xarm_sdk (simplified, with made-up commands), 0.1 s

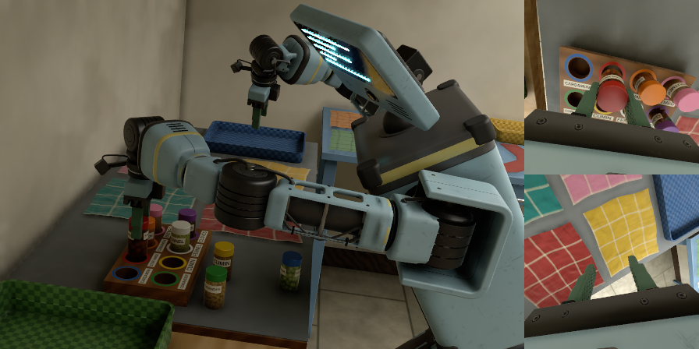R 449 -461 230, 2 -35 -94, -18 -92 34, 54. L 639 55 105, 2 1 -100, -1 -100 -1, 41. Base. Camera 329 1273 720, 5 -93 -35, -99 -9 11
right.set_servo_cartesian([448.6, -461.1, 230.3, 159.9, -4.7, -9.4])
right.set_gripper_position(420)
left.set_servo_cartesian([638.7, 55.2, 104.8, -179.6, -1.0, -0.6])
left.set_gripper_position(320)
base.move(0.0, 0.0, 0.0)

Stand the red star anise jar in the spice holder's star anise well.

right.set_servo_cartesian([448.5, -461.1, 230.3, 159.9, -4.7, -9.4])
left.set_servo_cartesian([639.4, 54.3, 102.8, -179.6, -0.9, -0.6])
left.set_gripper_position(283)
